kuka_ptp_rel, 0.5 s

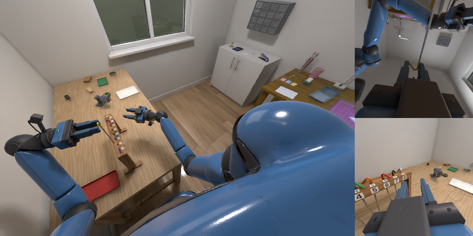R joints -1 16 94 67 -50 -73, 681 -49 994, 69 72 -8, 71 -67 22, 35. L joints 10 29 104 104 -106 134, 496 77 1162, -19 -98 -2, 98 -19 0, 26. Torso joints 615. Base. Head -33 50. Camera 96 -42 1537, 54 -35 -77, -54 -84 0

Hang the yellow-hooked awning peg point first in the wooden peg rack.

R: PTP_REL {A1 0.45, A2 0.17, A3 -0.33, A4 0.30, A5 -0.15, A6 -1.01}
L: PTP_REL {A1 -0.88, A2 -0.11, A3 -1.13, A4 0.30, A5 0.24, A6 -0.73}
L: GRIP(0.0)
